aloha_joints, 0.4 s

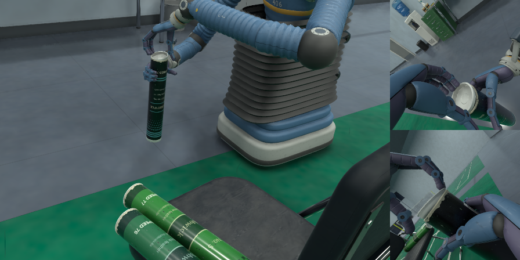R joints 35 34 -37 116 19 -9 108, 686 -6 500, 17 98 7, 98 -17 -4, 64, tips 11 4 144, 23 84 142, 7 81 142, -9 85 137. L joints 101 40 -83 119 63 -54 29, 692 -17 574, 1 -9 -100, -57 81 -9, 80, tips 15 6 142, 23 -90 142, 6 -89 142, -10 -90 137. Torso joints 52. Camera 1385 1251 1080, -49 -71 -50, -84 53 7
[1.771, 0.697, -1.450, 2.079, 1.098, -0.949, 0.506, 0.69, 0.015, 0.006, 0.142, 0.023, -0.090, 0.142, 0.006, -0.089, 0.142, -0.010, -0.090, 0.137, 0.606, 0.593, -0.649, 2.032, 0.327, -0.157, 1.888, 0.55, 0.011, 0.004, 0.144, 0.023, 0.084, 0.142, 0.007, 0.081, 0.142, -0.009, 0.085, 0.137, 0.052]

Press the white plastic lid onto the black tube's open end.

[1.770, 0.698, -1.450, 2.080, 1.097, -0.950, 0.506, 0.69, 0.015, 0.005, 0.141, 0.023, -0.088, 0.142, 0.006, -0.089, 0.142, -0.010, -0.090, 0.137, 0.608, 0.594, -0.649, 2.033, 0.327, -0.160, 1.887, 0.41, 0.012, 0.016, 0.146, 0.022, 0.072, 0.140, 0.007, 0.079, 0.142, -0.009, 0.084, 0.137, 0.052]
